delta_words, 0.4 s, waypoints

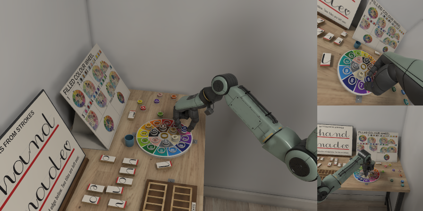R 118 736 872, 0 100 2, -87 0 48, 10, tips 19 35 148, 21 75 150, 8 54 76, -14 52 68. Base. Camera 815, 1 59 81, 100 -2 0

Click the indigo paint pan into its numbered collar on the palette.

R left 10 down 30 near 39 ccw 7 close 10t501513497i502487496m500499501r500500500 B500500500
